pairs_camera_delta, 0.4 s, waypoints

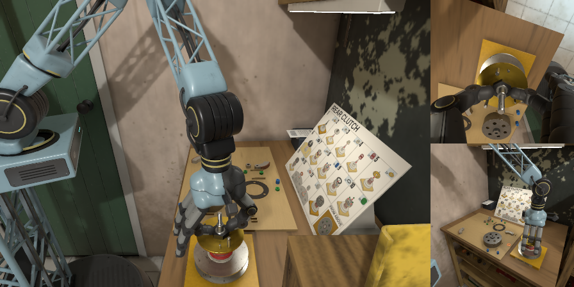R 11 198 591, 5 89 46, -97 14 -17, 28, tips 0 -28 158, 30 95 176, 0 24 159, -30 95 176. Camera 570, -4 -89 -46

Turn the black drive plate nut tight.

position x=+0 y=+3 z=+1 rotation rx=-0.2 ry=-2.4 rz=-1.4 grip=+2 thumb thumb_x=+0 thumb_y=-1 thumb_z=+0 index index_x=+0 index_y=+0 index_z=+0 middle middle_x=+0 middle_y=+1 middle_z=+0 ring ring_x=+0 ring_y=+1 ring_z=+0
